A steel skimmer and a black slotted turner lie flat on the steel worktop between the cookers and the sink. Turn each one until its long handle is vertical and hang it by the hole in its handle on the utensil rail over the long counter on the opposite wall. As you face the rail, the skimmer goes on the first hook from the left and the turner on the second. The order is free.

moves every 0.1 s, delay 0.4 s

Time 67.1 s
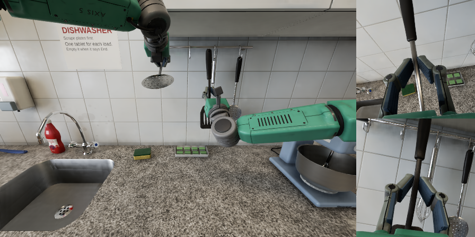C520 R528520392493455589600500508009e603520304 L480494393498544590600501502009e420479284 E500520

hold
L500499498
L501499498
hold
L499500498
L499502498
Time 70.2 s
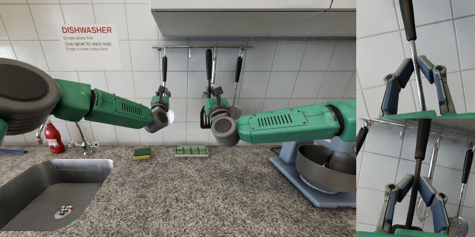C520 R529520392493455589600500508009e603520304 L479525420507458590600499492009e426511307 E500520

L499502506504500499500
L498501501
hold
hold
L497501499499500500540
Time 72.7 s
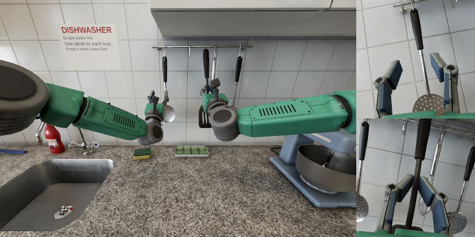C520 R525517391495468595600501506009e602515302 L473525404507446584600499491050e420511307 E500520

R487488493481502500500e486481494 L494497494
R487487492481502500500
R487487491481501499500 L500498499
R488488492482501499500
R489489492484501500500
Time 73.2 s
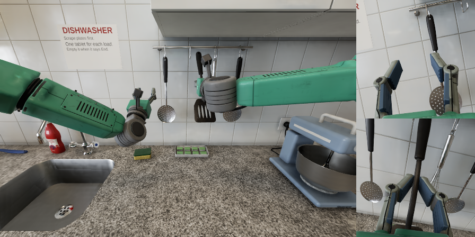C520 R519512388496501600600501504009e598503298 L462521393506454589600500493050e407498298 E500520

R491491493487501500500
R494492494491501500500
R496495496494500500500
R498497497497500500500
R500498498
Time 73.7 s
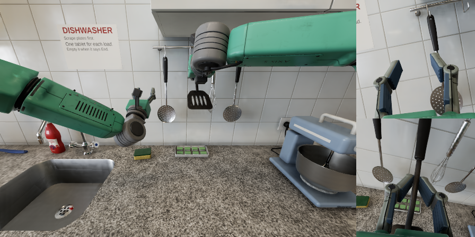C520 R512506384499533594600501501009e589494295 L462521393506454589600500494050e407498298 E500520

hold
hold
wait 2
R502499499 L501498499
hold
L502498499
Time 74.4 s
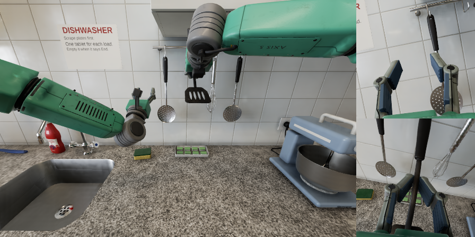C520 R510505383499541591600500501009e586492294 L462521393506454589600500494050e407498298 E500520

hold
hold
R500494499
R501490501
R501484503499500500500
R500480505
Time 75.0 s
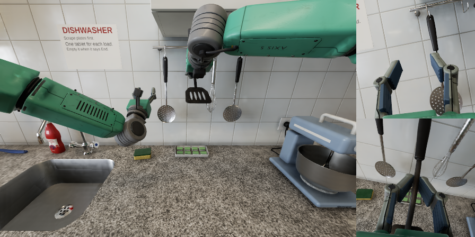C520 R511505383499541591600500500009e586492294 L462521393506454589600500494050e407498298 E500520

R500479508
R500481510500500500500
R500486512
R501490512
R500494509
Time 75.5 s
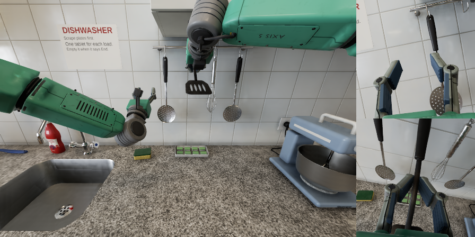C520 R511498386499542591600500500009e584491294 L462521393506454589600500494050e407498298 E500520

R501495505
R501497501 L500498498
hold
hold
hold
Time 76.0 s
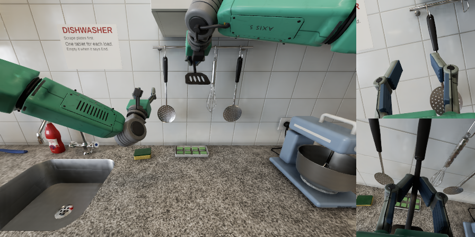C520 R511493392499542591600500500009e579491295 L462521393506454589600500494050e407498298 E500520

hold
R501498499499501500500
R501497500
R500498499
R501500499
R502502499
R501504498e500507505
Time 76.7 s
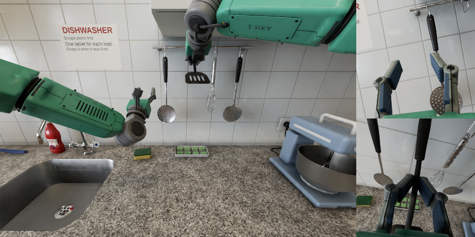C520 R511493393500543590600500500009e578491295 L462521393506454589600500494050e407498298 E500520

R500504498
R500505499
R501505500501500500500
R501506500502500500500
R501508501504500501500
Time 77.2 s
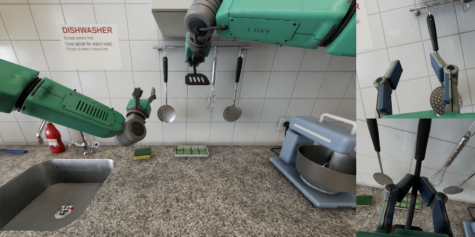C520 R511494393500543590600500500009e578492296 L462521393506454589600500494050e407497298 E500520

R501511502507500500500
R501516505511500500500
R501519507514500500500
R501520510515500500500
R501519511516500500500
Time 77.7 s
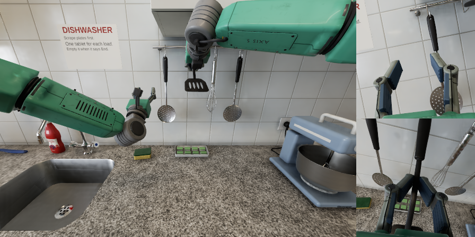C520 R511499394500539592600501500009e580493297 L462521393506454589600500494050e407497298 E500520

R501520513517499500500
R502518514518498500500e503527516
R503517516518497501500
R503516518518497501500
R502514519518497501500
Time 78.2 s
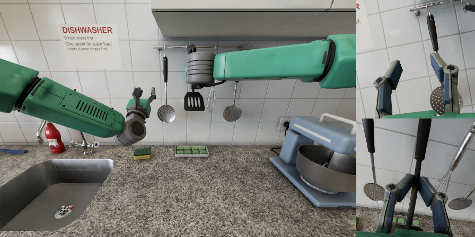C520 R511510400500513599600501500009e583499300 L462521393506454589600500494050e407497298 E500520

R501512519518497501500
R500511519518497501500
R500510521518497501500
R500508522518497501500
R500507521517498501500
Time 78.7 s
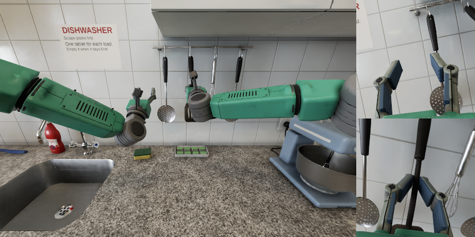C520 R512519409496483598600502505009e583514307 L462521393506454589600500494050e407498298 E500520

R499504517514498501500
R499502513511498501500
R499501511509499501500
R500500510508499501500
R500499506
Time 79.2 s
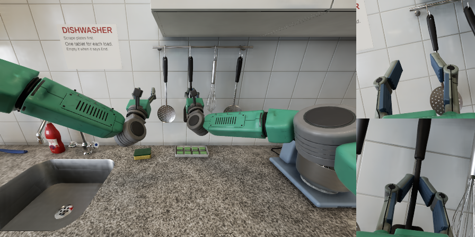C520 R512525423492449586599502511009e573531314 L462521393506454589600500494050e407497298 E500520

R501498500501500500500
hold
R502498497
hold
R501498497501500500540
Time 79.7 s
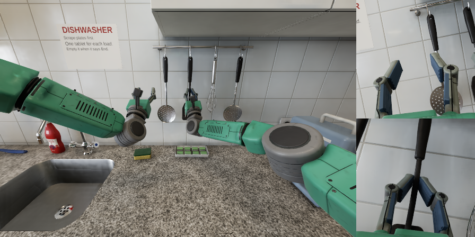C520 R511527429490438578599501513009e560542315 L462521393506454589600500494050e407497297 E500520

R501498497
hold
hold
hold
hold
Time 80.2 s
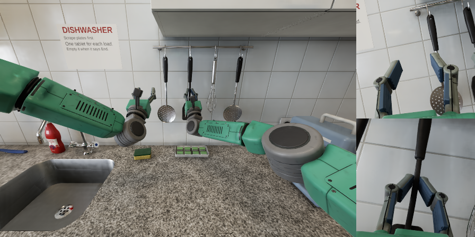C520 R511527429490437577599501513009e560542315 L462521393506454589600500494050e407497298 E500520

hold
hold
hold
hold
hold
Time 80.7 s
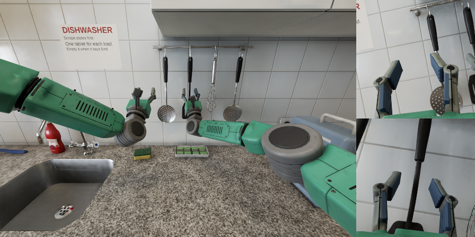C520 R511527429490437577599501513050e560542315 L462521393506454589600500494050e407497298 E500520

hold
R502498496
hold
hold
hold
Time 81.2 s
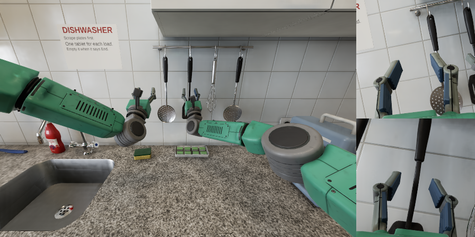C520 R511527429490437577599501513050e560542315 L462521393506454589600500494050e407497298 E500520

hold
R501498492
R501498485
R502498476e522493500
R502498467e528492500
R502497458
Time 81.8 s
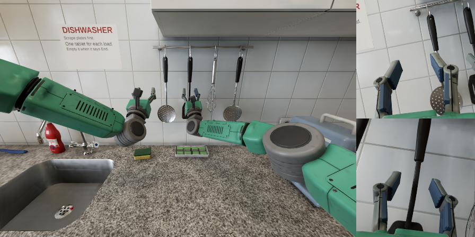C520 R511527429490437577599501513050e560542315 L462521393506454589600500494050e407497298 E500520

R501497453
R500498452
R500499453
R501498456e518494496
R501497459e516496496
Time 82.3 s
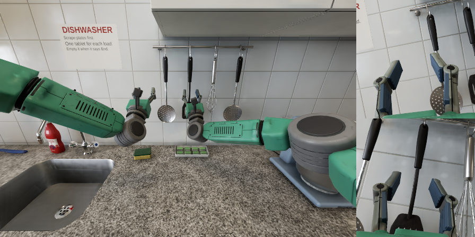C520 R512526417490438578599501513050e575535314 L462521393506454589600500494050e407497297 E500520

R500498469
R499499481
R500499491
hold
hold
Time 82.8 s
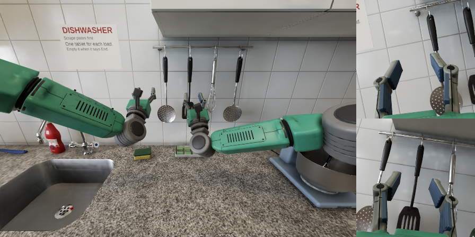C520 R512526391490438578599501513050e587529312 L462521393506454589600500494050e407498298 E500520

hold
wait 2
R499498499
hold
R499498499
hold
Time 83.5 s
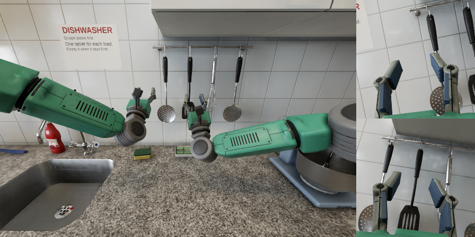C520 R512527386490437577599501513050e589528311 L462521393506454589600500494050e407497298 E500520

hold
hold
hold
hold
hold
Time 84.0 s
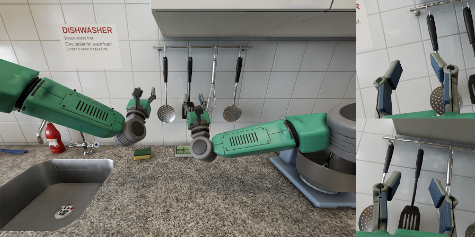C520 R511526386490437577599501513050e588528311 L462521393506454589600500494050e407497298 E500520

hold
hold
hold
hold
hold
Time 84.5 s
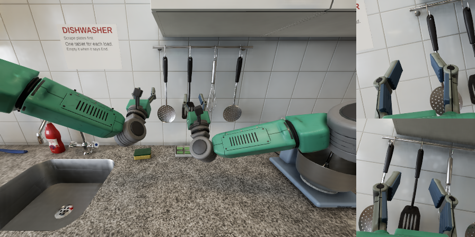C520 R511526386490437577599501513050e588528311 L462521393506454589600500494050e407497298 E500520

done
